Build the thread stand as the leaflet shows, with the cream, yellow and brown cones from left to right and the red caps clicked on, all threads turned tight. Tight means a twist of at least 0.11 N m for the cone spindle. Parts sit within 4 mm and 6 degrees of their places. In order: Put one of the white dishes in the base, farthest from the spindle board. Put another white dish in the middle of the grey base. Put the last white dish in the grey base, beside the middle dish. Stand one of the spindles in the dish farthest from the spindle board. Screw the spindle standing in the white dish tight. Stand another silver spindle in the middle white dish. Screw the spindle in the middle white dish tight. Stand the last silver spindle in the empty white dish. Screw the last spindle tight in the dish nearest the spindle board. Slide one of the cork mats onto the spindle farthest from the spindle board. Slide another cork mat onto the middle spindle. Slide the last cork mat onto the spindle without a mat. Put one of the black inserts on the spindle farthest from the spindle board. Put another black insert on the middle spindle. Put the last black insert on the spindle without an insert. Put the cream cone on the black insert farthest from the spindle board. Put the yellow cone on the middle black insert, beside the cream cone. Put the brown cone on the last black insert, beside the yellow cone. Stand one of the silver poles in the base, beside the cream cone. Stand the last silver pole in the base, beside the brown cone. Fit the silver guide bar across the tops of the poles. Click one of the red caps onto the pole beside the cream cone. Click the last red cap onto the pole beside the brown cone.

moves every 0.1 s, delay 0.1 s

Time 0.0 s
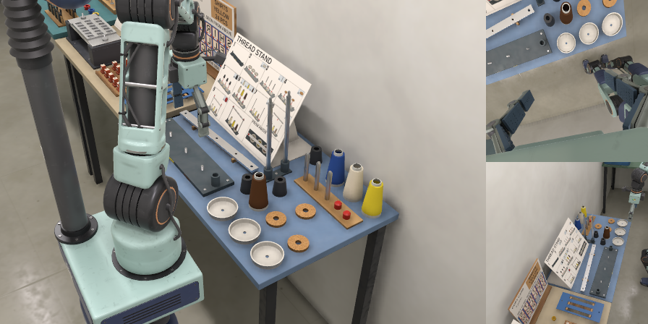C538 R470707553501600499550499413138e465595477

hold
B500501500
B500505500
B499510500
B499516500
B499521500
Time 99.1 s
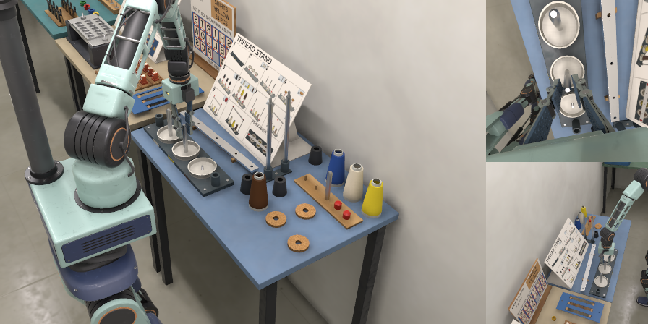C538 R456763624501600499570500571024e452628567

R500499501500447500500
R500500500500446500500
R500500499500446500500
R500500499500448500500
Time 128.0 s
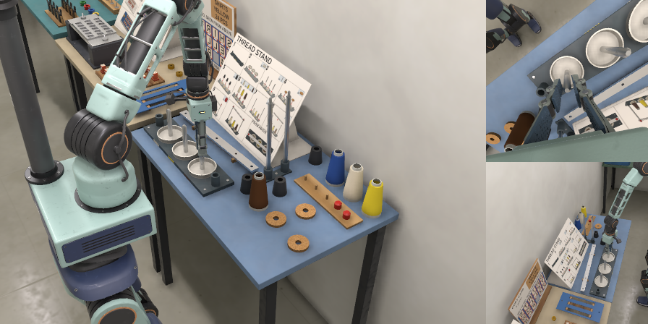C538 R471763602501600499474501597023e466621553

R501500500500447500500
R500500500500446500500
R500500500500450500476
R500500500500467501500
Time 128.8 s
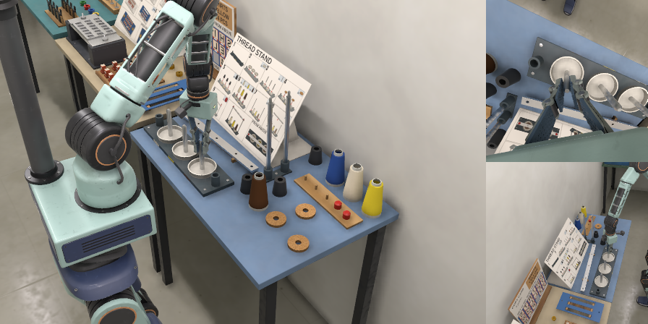C538 R471763602500600500405500531014e476624548

R500500500500555500500
R500500500499555499500
R500500500499554499500
R500500500500554500500
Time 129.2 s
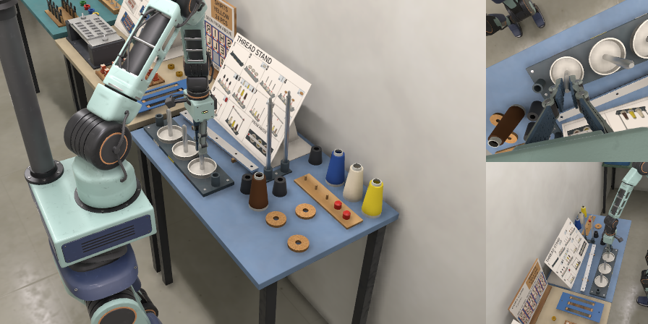C538 R471763602500600500457501590013e468621552

R500500500500553500500
R500500500500553499500e477497510
R500500500499554499500
R500500500499554500500
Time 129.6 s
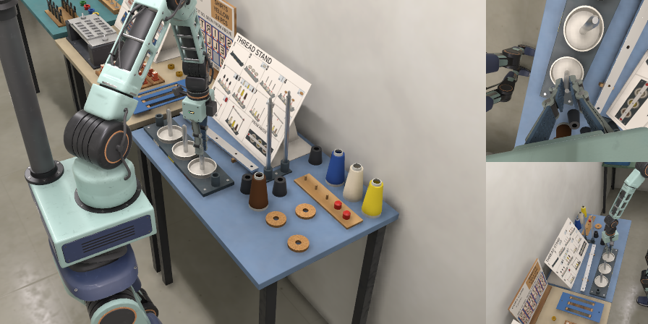C538 R471763602500600500546500589013e460620555

R500500500500554500500
R500500500500553500500
R500500500500554500500
R500500500500554500500e478501510
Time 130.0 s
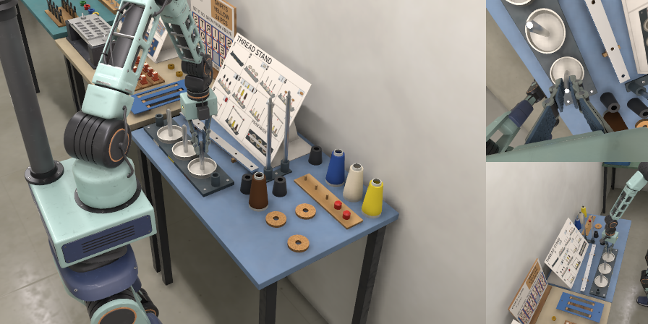C538 R471763602500600500596500527013e453619559

R500500500499553500500
R500500500499554499500
R500500500500554499500
R500500499500555499500
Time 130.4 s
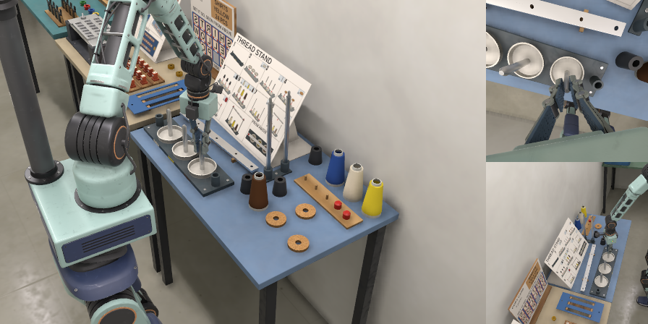C538 R471763602500600499586499449013e444620562

R500500500500554500500
R500500500500554500500
R500500500500554500500
R500500500500554500500
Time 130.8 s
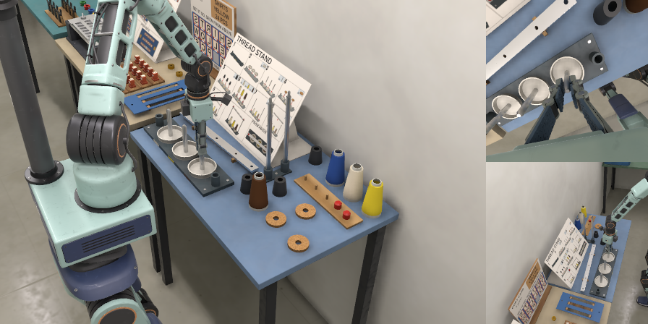C538 R471763602500600499522499402013e436621565

R500500500500554499500
R500500500500553499500e476509509
R500500500500554500500
R500500500500554500500
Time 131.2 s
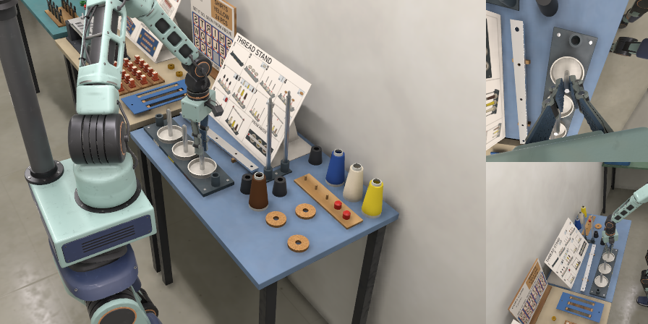C538 R471763602500600500444500417013e427624569

R500500500499554500500
R500500500499554500500
R500500500499554499500e478514507
R500500500500554499500
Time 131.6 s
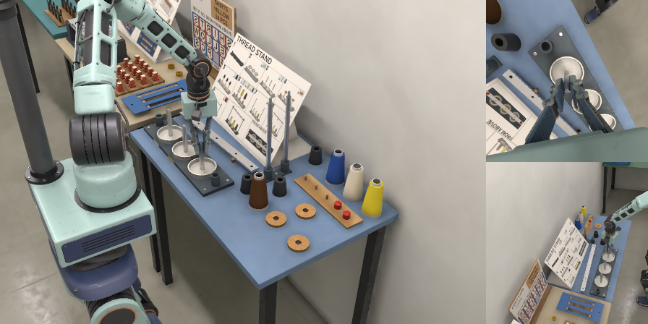C538 R471763602499600499403499474013e420629572

R500500500500550499500
R500500500500532500500
hold
hold
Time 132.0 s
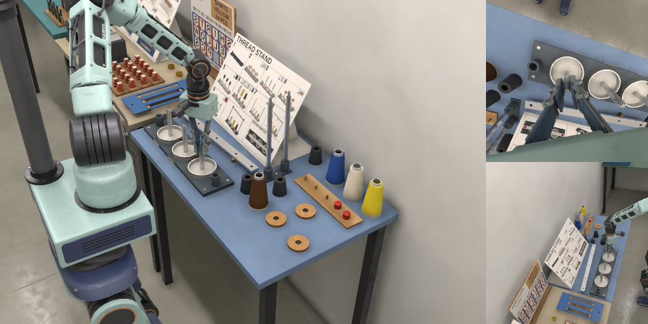C538 R471763602500600499409500542013e413633574

hold
R500500500500498500510
R500500500500493500500
R500500500500475500500e504496499
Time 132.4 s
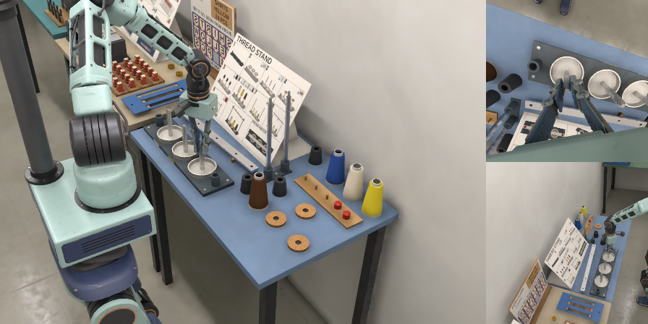C538 R471763602500600499408500540019e413633574

R500500500500456500500
R500500500500448500500
R500500499500447500500
R500500500500446500500
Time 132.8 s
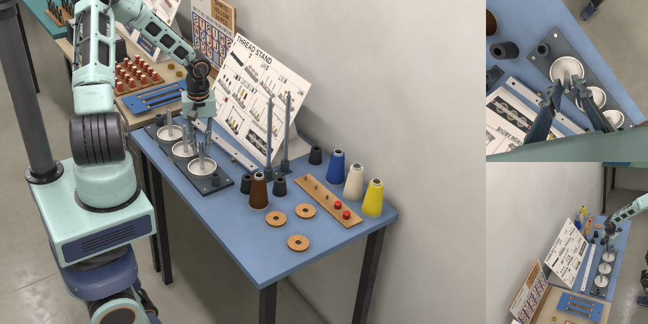C538 R471763602500600499401500487024e417630572

R500500500500446500500
R501500500500447500500
R501499500500448500500
R500500500500447500500e516493493
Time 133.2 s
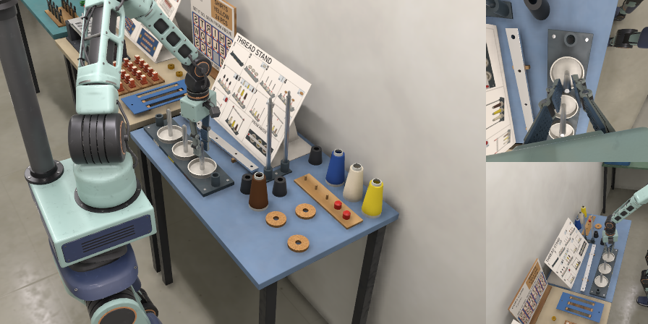C538 R471763602500600499450499414024e426625569

R499500500500447500500
R500500499500447500500
R501499500500448500500
R500500500499447500500
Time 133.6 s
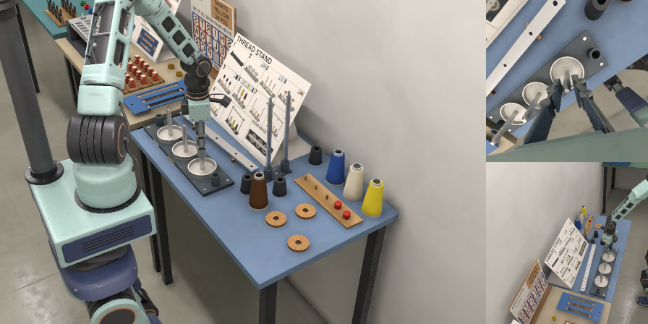C538 R471763602501600500527499404024e434622566

R499500500499447500500
R500500500500447501500
R501500500500446501500
R500500500500447500500
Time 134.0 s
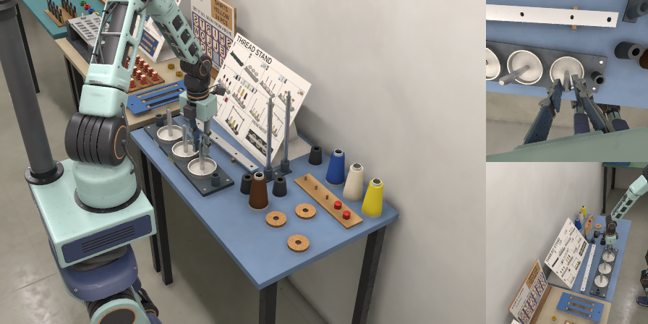C538 R471763602500600499588499453024e442620563

R499500500500447500500e515498494
R500500500500447500500
R501500500500447500500
R500500500500447500500
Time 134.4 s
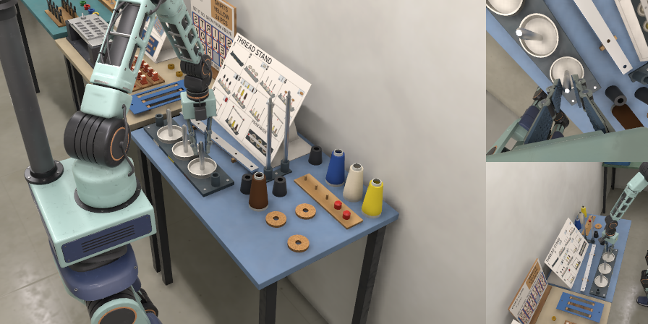C538 R471763602501600499595499531024e450619560

R499500500500447500500
R500500500499447500500
R500500499499447500500
R500500500500447501500
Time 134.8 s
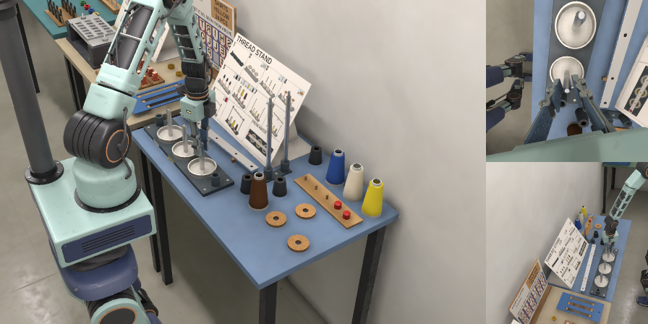C538 R471763602501600499552500585024e458620557

R500500500500446501500e517503492
R500500500500447500500
R499501500500447500500
R500501500500448500500
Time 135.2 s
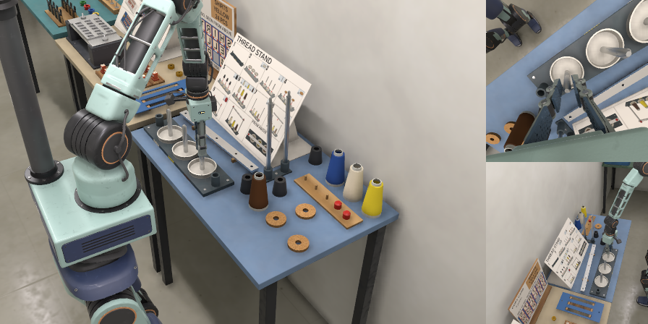C538 R471763602501600499474501597024e465621553

R501500500500447500500
R500500500500447501500
R500500500500451501476
R500500500500466500500
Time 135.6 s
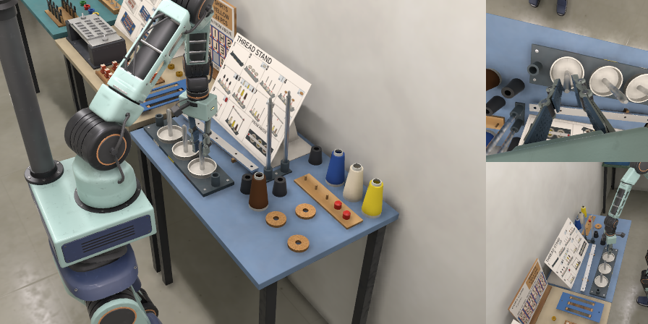C538 R471763602501600499413501549024e474624550

R499500500500487500500
R500500500500518500500
R500500500500543500500
R500500500500553500500e479491510
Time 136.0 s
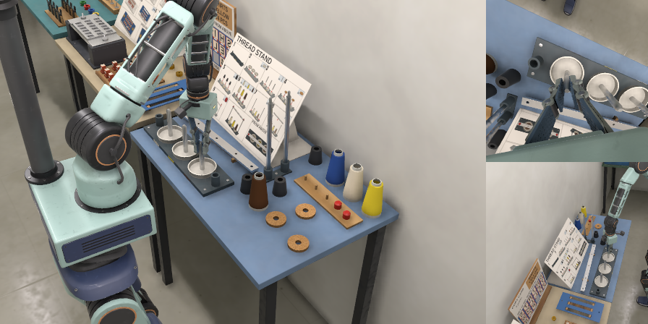C538 R471763602501600499408501540014e476625549

R500500500500555500500
R500500500500554500500
R500500500500555499500
R500500500500555499500
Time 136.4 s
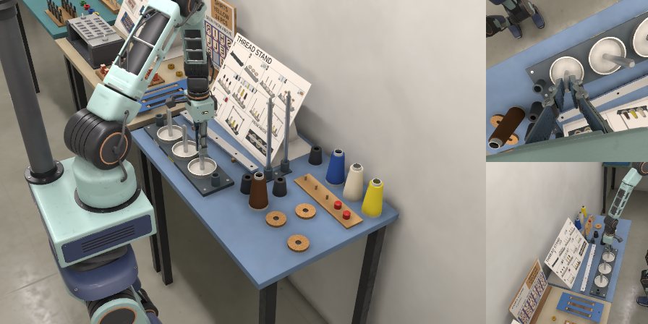C538 R471763602500600500458500591013e468622552

R500500500500555500500
R500500500499555500500
R500500500499554500500
R500500500500555500500
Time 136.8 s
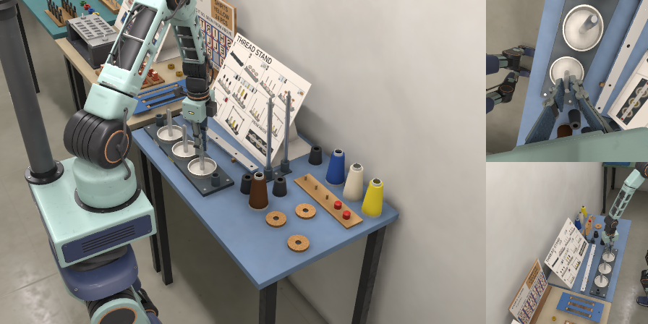C538 R471763602500600499548500588013e460620556

R500500500500555500500
R500500500499555500500e477500510
R500500500499554499500
R500500500499554499500
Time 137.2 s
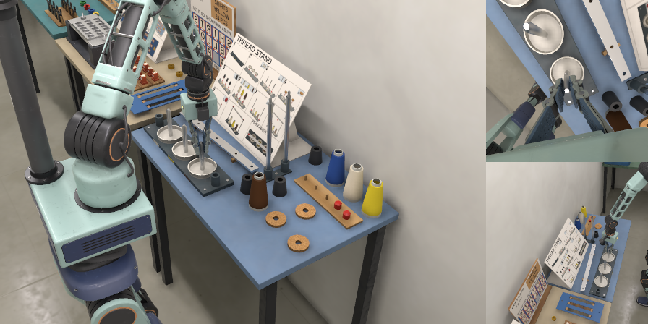C538 R471763602500600500594500533013e452619559

R500499500500554500500
R500499500500555500500
R500499500500554499500
R500499500500554499500
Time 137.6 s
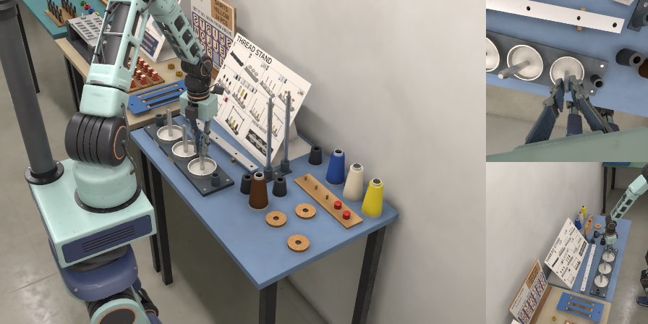C538 R471763602500600499584500445013e444620563

R500499500500555499500
R500499500500554500500
R500499500500554500500
R500499500500555499500e476508509
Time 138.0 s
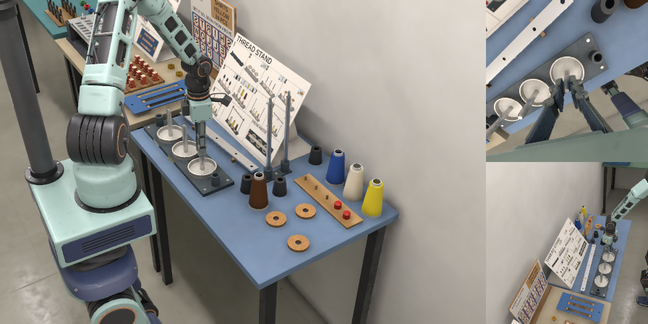C538 R471763602500600499516499401013e436622566

R500499500500554499500
R500499500500554499500
R500499500500555500500
R500499500500555500500e478511508
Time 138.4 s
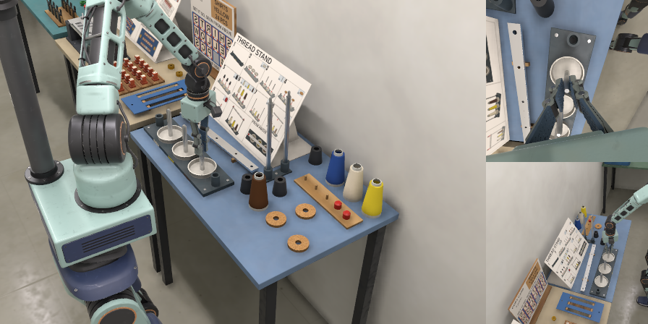C538 R471763602500600500439500421013e427625569

R500499500500555500500
R500499500499555500500
R500499500499553500500
R500499500500542499500
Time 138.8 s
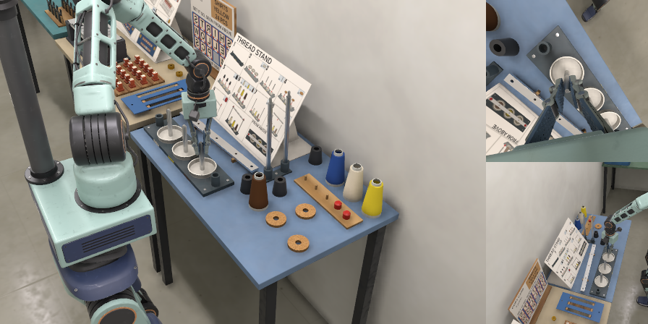C538 R471763602499600499400499492014e418630572

R500499499500531499500
R500499499500521500500e491506503
R500499499500514500500
R500499500500507500500
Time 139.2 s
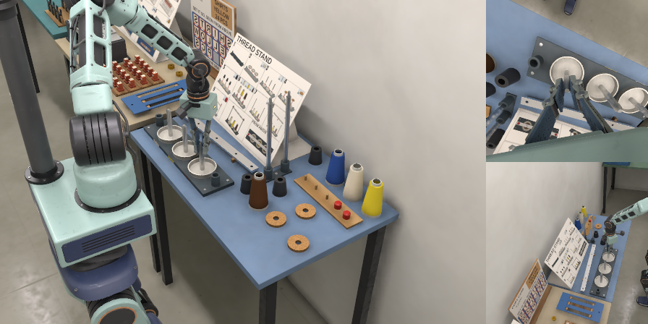C538 R471763602500600499406500533013e413633574

hold
hold
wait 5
R500498500500512500500
R500498500500522500500
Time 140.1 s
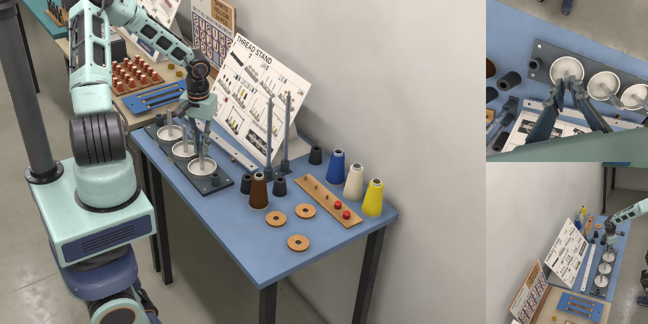C538 R471763602500600499407500537013e413634574

R500499500500517500500
hold
hold
R500499500500500500516
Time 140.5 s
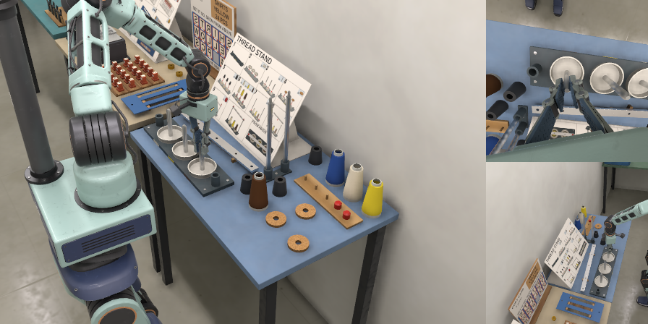C538 R471763602500600499417500555013e411635575

hold
hold
hold
R500498500
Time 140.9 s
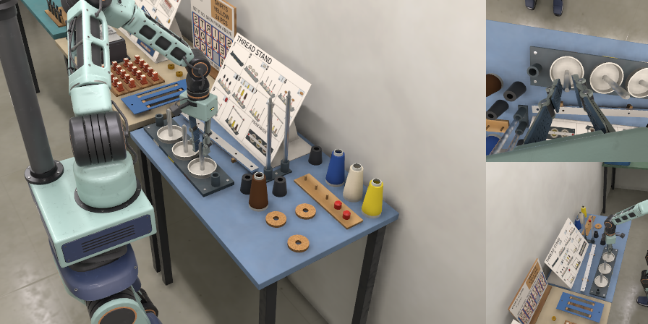C538 R471763602500600499417500556030e411635574

R500491499500499500500
R500481499500497500540
R500466499500491500540
R501453498500484500540e493473478
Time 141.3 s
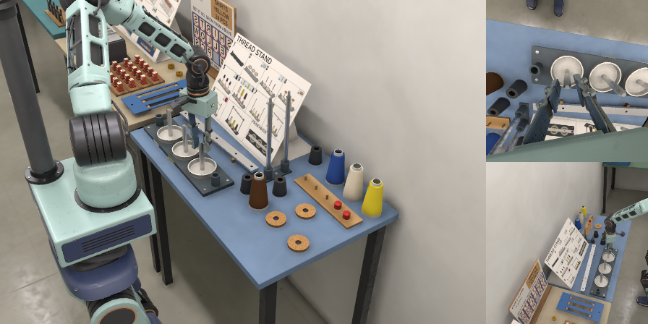C538 R471760602500600500416500555031e411632573

R503447496500480500529
R505447494499478500500
R508448490499475500500
R511450485499473500500
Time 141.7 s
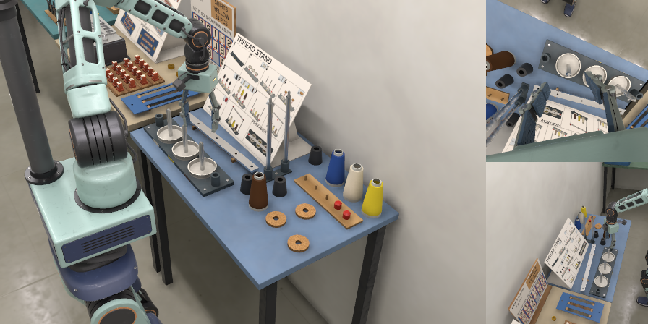C538 R472737600500600500404500529076e409619561

R516455478500471500500
R522463471500470500500
R526472463499469500500
R527480458499468500500
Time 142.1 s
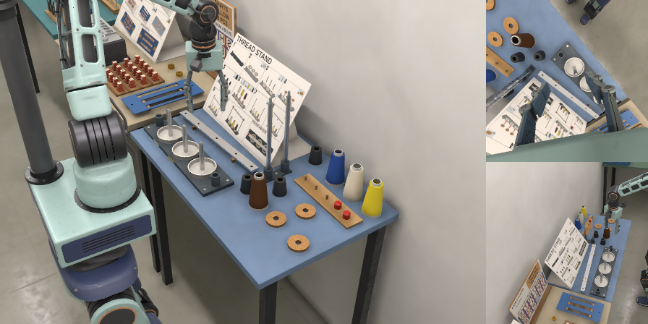C538 R479718591500600501401500486076e416606546

R527484456499466499500
R526485454499465499500
R525483455499464500500
R526480456499463500500e516489466
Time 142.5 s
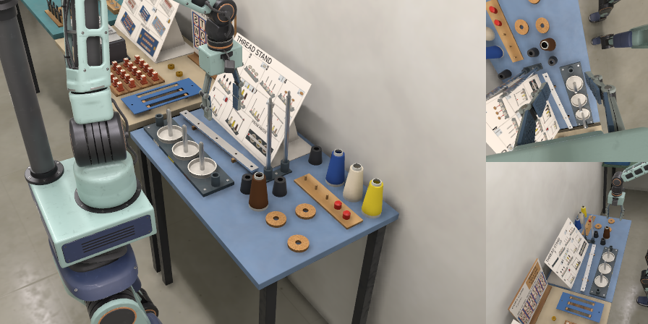C538 R489711575500600501416501445076e426597530

R529477461499463500500e513493473
R531476466499464500500e511496484
R533482477499469499500
R533492487499473499500
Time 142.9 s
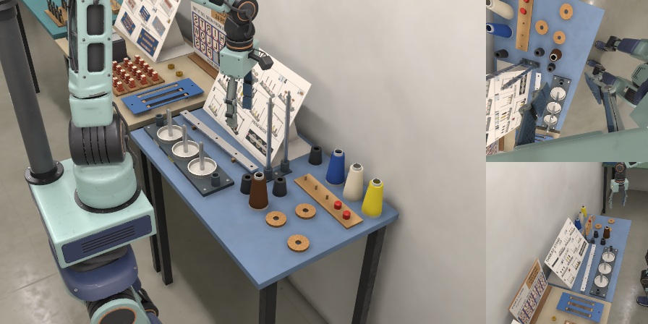C538 R502701556500600501463501407076e433593518

R530508494499474500500
R527524497499473500500
R522539498499470499500
R518547498500467499500
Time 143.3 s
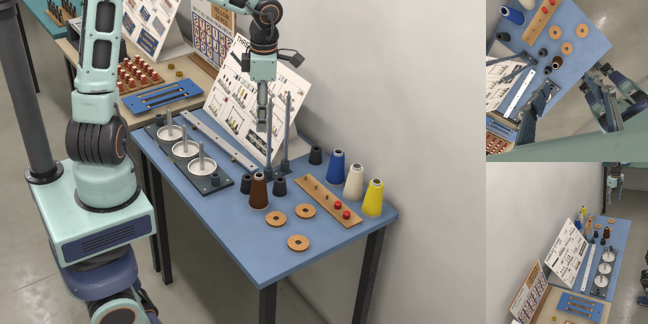C538 R514701552499600500499500400076e440597528

R514552498500466499500
R511553499500466499500
R507554499500467499500e528518517
R506554499501469499500e529520514
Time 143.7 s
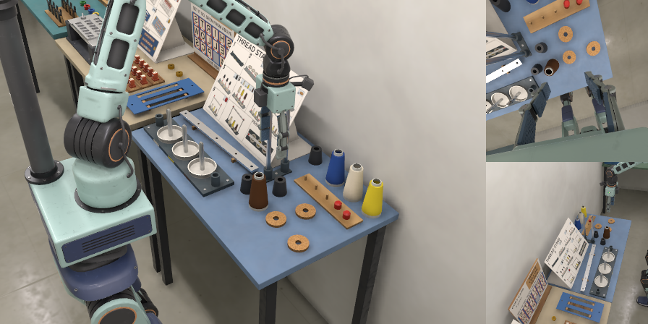C538 R522725551499600499551500414076e453604538

R505553499501471499500
R505553498500473499500
R504553499500474499500
R503554499500476499500
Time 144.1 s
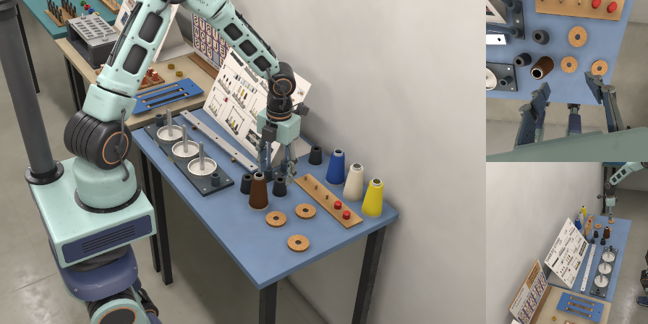C538 R525748550499600499583500445076e466614543

R503551499501479499500
R502547499501483499500
R501535499500488499500
R501522499500493499500
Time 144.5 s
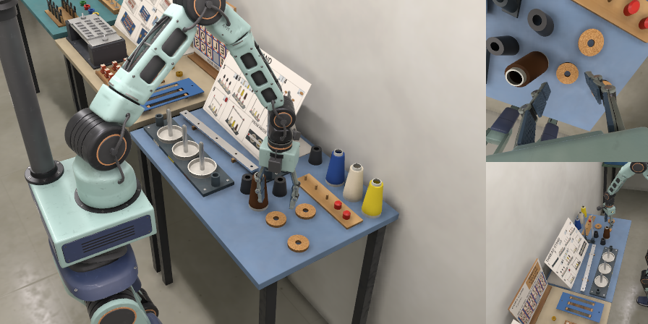C538 R526770550499600499596501473076e481626545

R501509500
hold
hold
R499507500
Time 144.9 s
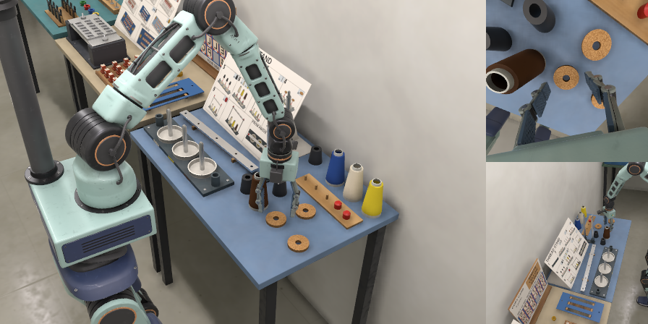C538 R526776549500600499598500480076e485629545

R499515500
R499515500e507511503
R500511500e505508503
R500506500e503504501
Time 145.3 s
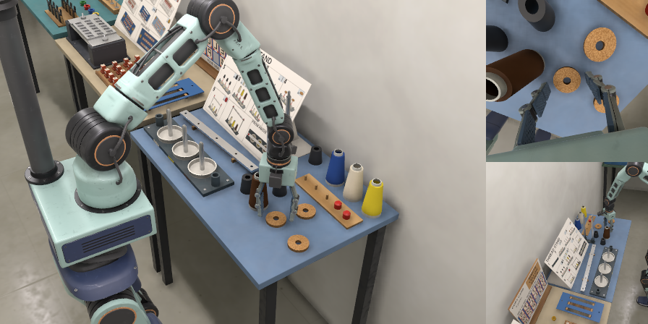C538 R526781549500600499598500479076e487633545

R500502500e501502500
hold
R500499500500499500472
hold
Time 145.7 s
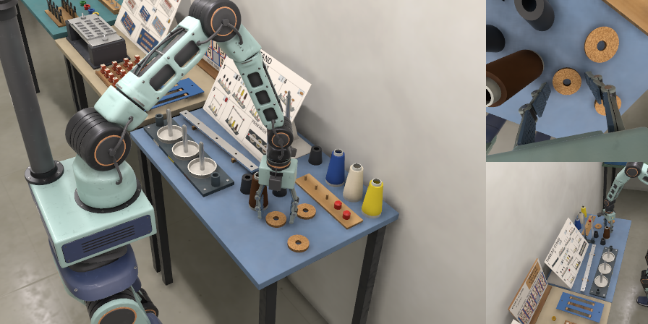C538 R526783549500600499598500479076e487634546

hold
hold
hold
hold
